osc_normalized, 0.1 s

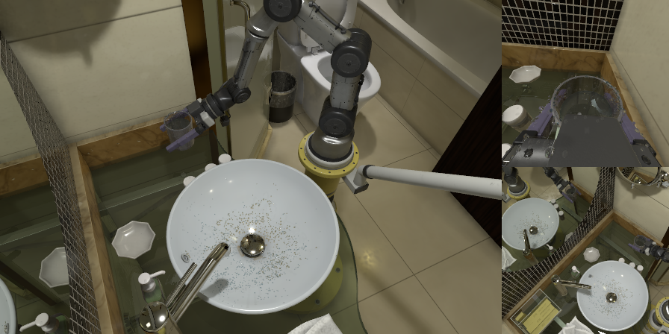R 418 -195 926, 89 -5 -45, -5 -100 0, 73. Camera 487 531 1670, -25 -56 -79, -91 41 0

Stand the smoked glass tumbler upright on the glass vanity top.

[-0.001, -0.001, -0.091, 0.002, -0.003, -0.003, -0.67]
